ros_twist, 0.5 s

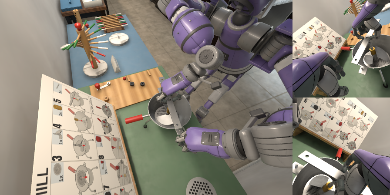R 561 48 982, 0 0 -100, 88 -47 0, 11, tips 18 30 106, 18 66 108, 6 45 62, -10 43 56. L 637 222 1008, 0 0 -100, -54 84 0, 26, tips 15 -27 125, 23 -67 126, 6 -67 125, -10 -40 66. Base. Camera 823 220 1448, -35 -44 -83, -78 63 0

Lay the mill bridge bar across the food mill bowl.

right_twist: {linear: {x: 0.000, y: 0.021, z: -0.005}, angular: {x: 0.01, y: 0.00, z: 0.14}}
right_gripper: {position: 0.000}
right_thumb: {thumb_x: 0.000, thumb_y: 0.000, thumb_z: 0.000}
right_index: {index_x: 0.000, index_y: 0.000, index_z: 0.000}
right_middle: {middle_x: 0.000, middle_y: 0.000, middle_z: 0.000}
right_ring: {ring_x: 0.000, ring_y: 0.000, ring_z: 0.000}
left_twist: {linear: {x: 0.000, y: 0.000, z: 0.000}, angular: {x: 0.00, y: 0.00, z: 0.00}}
left_gripper: {position: 0.026}
left_thumb: {thumb_x: 0.000, thumb_y: 0.000, thumb_z: 0.000}
left_index: {index_x: 0.000, index_y: 0.000, index_z: 0.000}
left_middle: {middle_x: 0.000, middle_y: 0.000, middle_z: 0.000}
left_ring: {ring_x: 0.000, ring_y: 0.000, ring_z: 0.000}
cmd_vel: {linear: {x: 0.000, y: 0.000}, angular: {z: 0.000}}
